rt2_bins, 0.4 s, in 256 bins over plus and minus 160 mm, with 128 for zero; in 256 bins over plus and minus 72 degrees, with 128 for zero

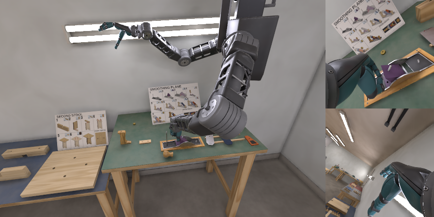R 720 127 648, 75 34 -57, 52 24 82, 96, tips 15 -12 123, 21 106 124, 4 106 125, -13 107 122. L 306 207 56, -1 4 -100, -45 89 4, 0, tips 18 -35 106, 19 -54 108, 7 -43 68, -10 -41 61. Base. Camera 138 926 680, 29 -83 -47, -95 -30 -5

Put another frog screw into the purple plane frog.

0 128 128 128 128 128 128 0 128 128 128 128 128 128 128 128 128 128 128 128 128 128 113 128 127 128 255 128 128 128 128 128 128 128 128 128 128 128 128 128 128 128
